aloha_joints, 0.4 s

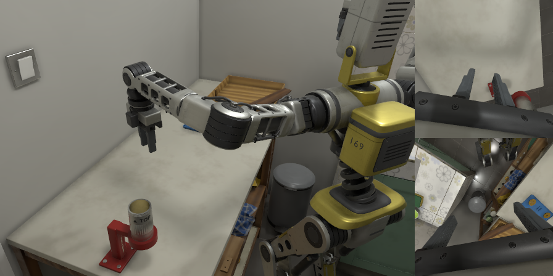R joints 165 39 -116 97 -32 110 -126, 284 -190 1272, 0 0 -100, 0 100 0, 110. L joints 58 120 -54 93 -71 97 -97, 205 595 1043, 1 -6 -100, -97 -24 1, 35. Torso joints 380. Base. Camera -579 773 1533, 78 -36 -51, -41 -91 2
[1.010, 2.093, -0.943, 1.629, -1.235, 1.692, -1.686, 0.32, 2.881, 0.689, -2.029, 1.685, -0.567, 1.928, -2.195, 1.00, 0.380, 0.000, 0.000, 0.000]

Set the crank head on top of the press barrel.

[0.906, 1.823, -0.724, 1.658, -1.310, 1.705, -1.075, 0.32, 2.881, 0.691, -2.029, 1.688, -0.567, 1.926, -2.194, 1.00, 0.380, 0.000, 0.000, 0.000]
